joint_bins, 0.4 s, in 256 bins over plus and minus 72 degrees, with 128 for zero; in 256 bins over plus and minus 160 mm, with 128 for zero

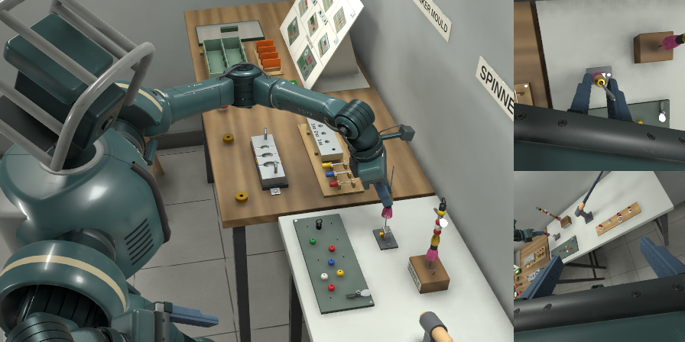R joints -27 72 93 130 -63 98 41, 277 -361 383, 68 35 -65, 9 -91 -40, 110. L joints 75 46 -71 92 -114 80 37, 582 241 123, 39 -4 -92, -10 -99 0, 22. Torso joints 351. Base. Camera 366 -790 1044, -4 77 -64, 100 3 -3

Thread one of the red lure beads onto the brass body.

128 128 128 128 128 128 128 255 122 139 124 157 123 127 146 50 128 128 128 128
